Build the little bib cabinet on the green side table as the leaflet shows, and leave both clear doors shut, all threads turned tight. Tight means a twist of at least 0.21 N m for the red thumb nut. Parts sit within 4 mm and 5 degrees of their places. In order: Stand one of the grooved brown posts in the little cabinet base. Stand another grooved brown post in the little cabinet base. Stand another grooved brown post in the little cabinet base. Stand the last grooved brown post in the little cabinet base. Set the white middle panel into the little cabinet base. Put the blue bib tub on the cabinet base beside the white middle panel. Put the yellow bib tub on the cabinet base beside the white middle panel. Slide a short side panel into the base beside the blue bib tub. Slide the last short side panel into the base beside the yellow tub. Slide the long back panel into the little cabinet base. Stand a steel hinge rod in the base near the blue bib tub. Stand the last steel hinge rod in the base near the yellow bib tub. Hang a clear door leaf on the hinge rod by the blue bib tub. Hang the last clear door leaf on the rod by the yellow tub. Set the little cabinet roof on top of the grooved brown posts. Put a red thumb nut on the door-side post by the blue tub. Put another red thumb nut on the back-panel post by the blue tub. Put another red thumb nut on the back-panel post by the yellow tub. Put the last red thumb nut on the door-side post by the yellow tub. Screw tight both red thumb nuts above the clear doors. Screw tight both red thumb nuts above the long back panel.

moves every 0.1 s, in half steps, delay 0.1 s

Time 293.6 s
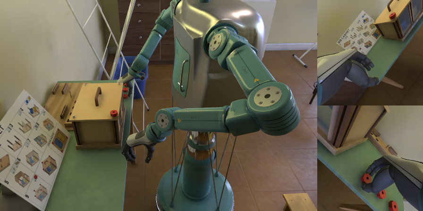C535 R450711578500600500401500483033t515522624i524570625m506570626e509618629 L487667411500600500598499480033t515478624i524429625m506429626e568588373

Ri500495500m500494500
Rt500501500i500495500m500497500
Rt500503500i499499500m500498499
Rt500511498i499497499m500496498
Rt501518496i499494498m500493497
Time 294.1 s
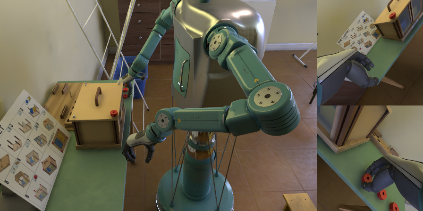C535 R450711578500600500402500481026t515524625i524565626m506565626e509618629 L487667411500600500598499480033t515478624i524429625m506429626e568588373

Rt501519495i499492498m500492497
Rt502519494i499490497m500490496
Rt502518495m499489496
R500498500
R500488500
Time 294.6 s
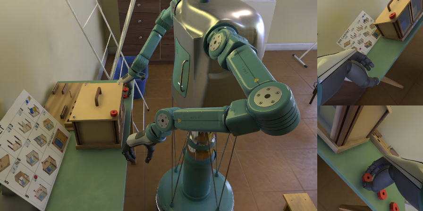C535 R450711578500600500402500481023t515527624i524565625m506564625e509618629 L487667411500600500598499480033t515478624i524429625m506429626e568588373

R500472500
R499450496498498500500
R496430489
R488416474496496497500
R480410458493492495500
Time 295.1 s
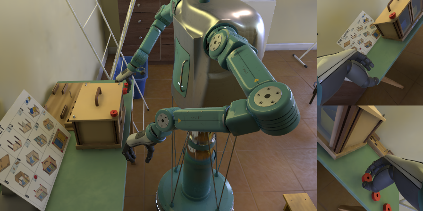C535 R449699576500600499402500480023t515526624i524565625m506563625e507609632 L487667411500600500598499480033t515478624i524429625m506429626e568588373

R477406450491490495500
R476404446490488496500
R474404443490488496500
R473404441491488495500
R473406441491488495500
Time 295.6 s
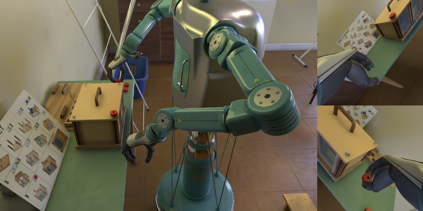C535 R443674562504600491404502470023t515526624i524565625m506563625e501603632 L487667411500600500598499480033t515478624i524429625m506429626e568588373

R473408441490488496500
R472420435488488496500m500491497e458514473
R469438428489490494500
R463470415491490495500
R458496406490488496500
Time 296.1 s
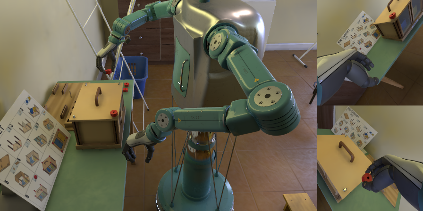C535 R435653544510598483408503460023t515526624i524565625m506563626e489610623 L487667411500600500598499480033t515478624i524429625m506429626e568588373

R455512400490488496500
R455516398490490496500
R455518396490490496500
R455518396490488496500
R454518396488488496500
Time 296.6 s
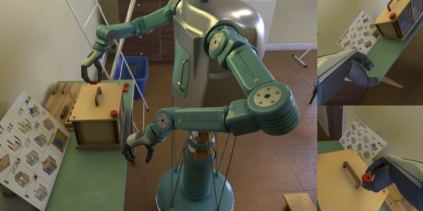C535 R425656520516596477413503451023t515526624i524565625m506563626e476620605 L487667411501600500598499480033t515478624i524429625m506429626e568588373

R453518398488490498500
R453518398490490498500
R455518398490490496500
R456520404490492496500
R460520417492492499500
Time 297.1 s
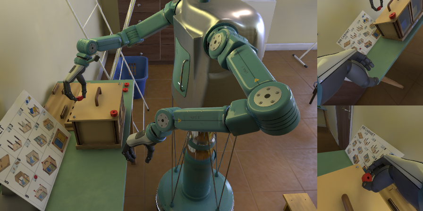C535 R412661489524592470419502441023t515526624i524565625m506563626e465623572 L487667411501600500598499480033t515478624i524429625m506429626e568588373

R472518445494494499500
R484512471
R493508491
hold
hold
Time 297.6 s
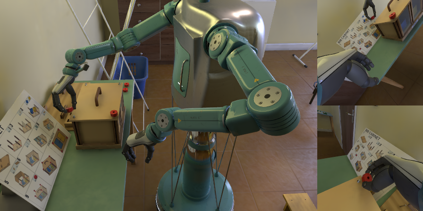C535 R407664478526591468422501438023t515526624i524565625m506563626e464621561 L487667411500600500598499480033t515478624i524429625m506429626e568588373

hold
hold
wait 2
R507502497498502500500
R513502492498506500500
R518504491498508500500
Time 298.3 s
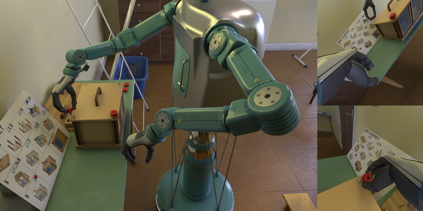C535 R408664478525591467421500439023t515526624i524565625m506563626e464622562 L487667411500600500598499480033t515478624i524429625m506429626e568588373

R518506491500506500500e502506510
R511508496500504500500
R502508498
R502508498
R505504495
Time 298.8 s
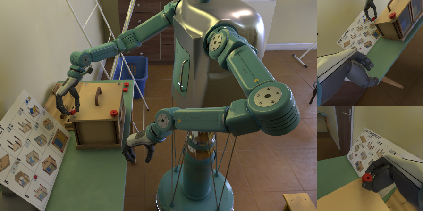C535 R411666477524591465418500443023t515526624i524565625m506563626e465624564 L487667411500600500598499480033t515478624i524429625m506429626e568588373

R505500493502500502500
R505500493505500505500
R505498493515500510500
R505498493522500518500
R505498493527500520500
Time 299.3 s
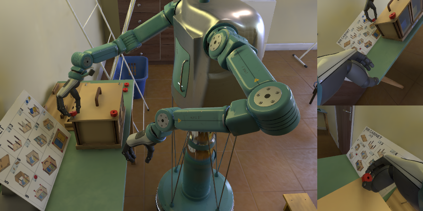C535 R412666475519594472418499443023t515526624i524565625m506563626e464623562 L487667411500600500598499480033t515478624i524429625m506429626e568588373

R505500495529500521500
R505500495529500523500
R505502495527500522500
R503502496516500515500
R500504498t502519495i498489497
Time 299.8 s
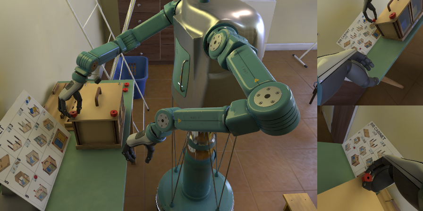C535 R412667475499600496418497442023t515526624i524565625m506563626e464621557 L487667411500600500598499480033t515478624i524429625m506429626e568588373

R500504500502500500500
hold
hold
R500500500498544498500
R500502500498590498500t502517495i498491497m501492497
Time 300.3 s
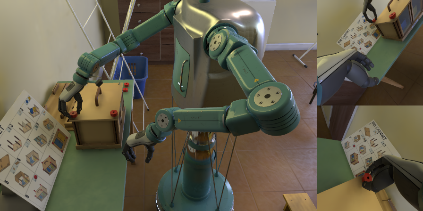C535 R412667475499600498418498442023t515526624i524565625m506563626e464621556 L487667411500600500598499480033t515478624i524429625m506429626e568588373

R500500498498610498500t502516496m501493497e521500416
R500500498498606498500t502512497i498493498m500495498e516476411
R500500500500568500500t501504499i500498499m499498499
R500500500500528502500t501500500i500501500m499500500
R500500502500506500500t501499500i500502500m499501500
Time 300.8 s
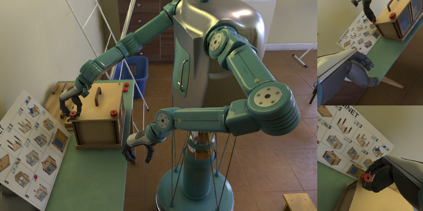C535 R412667474499600497402499517024t514525624i524565625m506564626e468619539 L487667411500600500598499480033t515478624i524429625m506429626e568588373

Rt501499500i500502500m500502500
Rt501498500i500503500m500503500
Rt500495500i500505500m500507500
Rt500493500i500508500m500510500
Rt500495500
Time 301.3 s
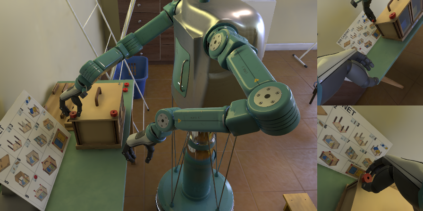C535 R412667475499600497402499520034t515521624i524570625m506570626e468619538 L487667411500600500598499480033t515478624i524429625m506429626e568588373

Rt500498500m501504500
hold
hold
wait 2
R500488500e491490503
R502474502t500502500m500499500e487484508
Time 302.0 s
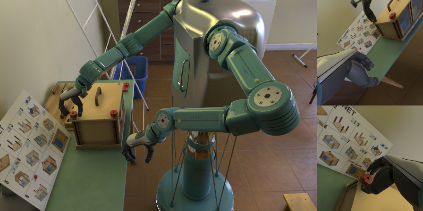C535 R412667475499600497402500520043t515518624i524576625m507575626e467619539 L487667411500600500598499480033t515478624i524429625m506429626e568588373

R504462515i500499500e482486524
R509458534t500501500
R518464564500498500500
R525478587502496500500
R529488602502494498500
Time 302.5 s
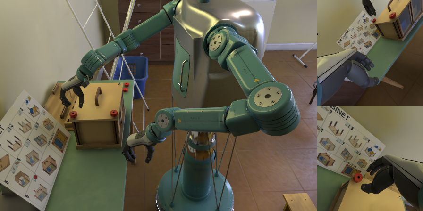C535 R415658484498600497402499519040t515519624i524575625m507575626e463619553 L487667411500600500598500480033t515478624i524429625m506429626e568588373

R532490606
R534492608500496498500e508508615
R531492610502494498500
R531492610502494498500
R532492608
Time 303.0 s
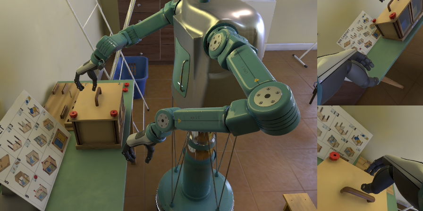C535 R424655512499600498401499514040t515519624i524575625m507575626e466621583 L487667411500600500598500480033t515478624i524429625m506429626e568588373

R532496606500496498500
R530504604502494498500e544480608
R529522600502494498500e551476603
R528540593e558476594
R527554589500496498500
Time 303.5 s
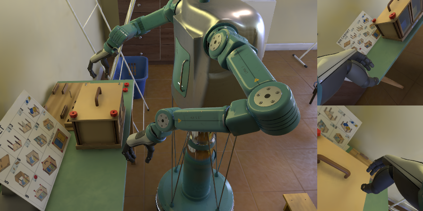C535 R431656537499600499400499510040t515519624i524575625m507575626e476618606 L487667411500600500598500480033t515478624i524429625m506429626e568588373

R525562587
R525564587502496500500
R527564587502494500500
R527564587500494500500
R525564589500496500500
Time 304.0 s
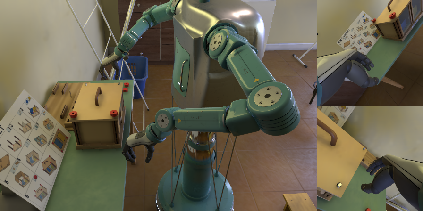C535 R439674563499600499400500505040t515519624i524575625m507575626e496607629 L487667411500600500598500480033t515478624i524429625m506429626e568588373

R525564589500496500500
R525564587500496498500
R527564585500496498500
R526562583500496500500
R521562570502496500500
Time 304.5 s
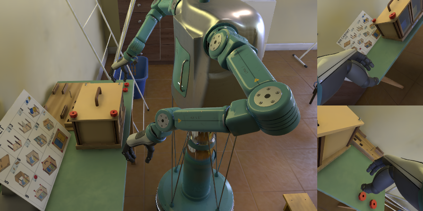C535 R446691586500600500400500501040t515519624i524575625m507575626e505598635 L487667411500600500598500480033t515478624i524429625m506429626e568588373

R516558553502496500500
R510546530500498500500
R502530512
R500514502
R500504498
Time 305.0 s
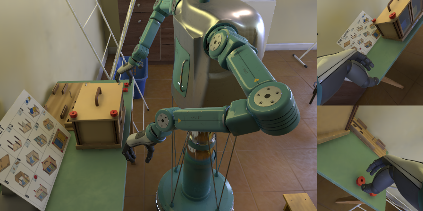C535 R449702596500600500400500499040t515519624i524575625m507574626e506601635 L487667411500600500598499480033t515478624i524429625m506429626e568588373

hold
hold
hold
R500508500500498500500
R500518500
R500530500500496500500
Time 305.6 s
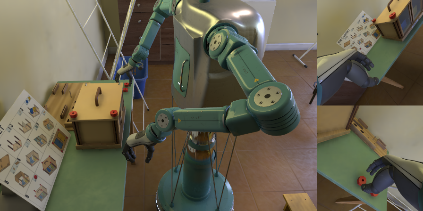C535 R449704596500600500400500498040t515519624i524575625m507574626e506602634 L487667411500600500598499480033t515478624i524429625m506429626e568588373

R498536498500494500500t500503500i500497500m500496500
R498532498500494500500t500505500i500495500m500494500
R500522500500496500500m500494500
R500512500t500504500i500495500m500494500
R500504500t500504500i500495500m500494500
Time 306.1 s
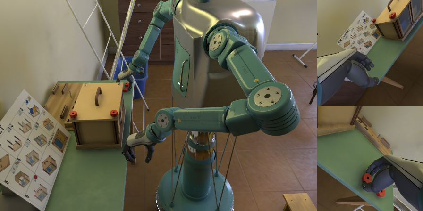C535 R449711596500600500400500494031t515524624i524570625m507569626e506608632 L487667411500600500598499480033t515478624i524429625m506429626e568588373

Rt500504500i500495500m500494500
Rt500499500i500495500m500499499
Rt500502500i499500500m500498499
Rt501509498i499498499m500495498
Rt501517496i499495498m499492497
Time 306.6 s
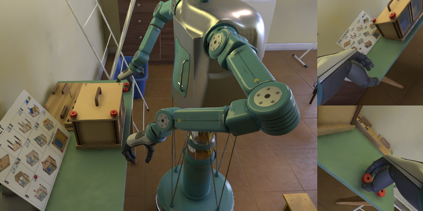C535 R449711596500600500400500494026t515524625i524566625m507565626e506608632 L487667411500600500598499480033t515478624i524429625m506429626e568588373

hold
Rt501514497
hold
R500498500
R500488500
R496474497500498500500
